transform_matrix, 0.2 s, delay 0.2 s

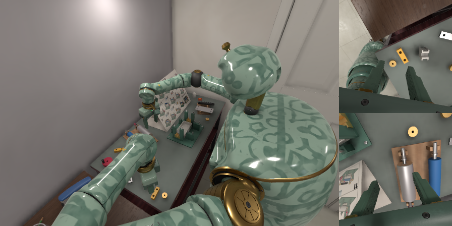R 558 -116 921, 1 -1 -100, 24 97 -1, 62. L 352 202 950, -1 0 -100, 77 -64 0, 41. Base. Camera 125 425 1514, 40 -69 -61, -88 -48 -3
right matrix: -0.971 0.241 0.011 0.558 0.241 0.971 -0.009 -0.116 -0.012 -0.006 -1.000 0.921; gripper: 0.062
left matrix: 0.644 0.765 -0.005 0.352 0.765 -0.644 0.000 0.202 -0.003 -0.004 -1.000 0.950; gripper: 0.041
base: 0.000 0.000 0.000

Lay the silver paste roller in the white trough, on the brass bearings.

right matrix: -0.955 0.298 -0.004 0.595 0.298 0.955 0.002 -0.103 0.005 0.001 -1.000 0.885
left matrix: 0.644 0.765 -0.006 0.352 0.765 -0.644 -0.001 0.202 -0.005 -0.004 -1.000 0.950
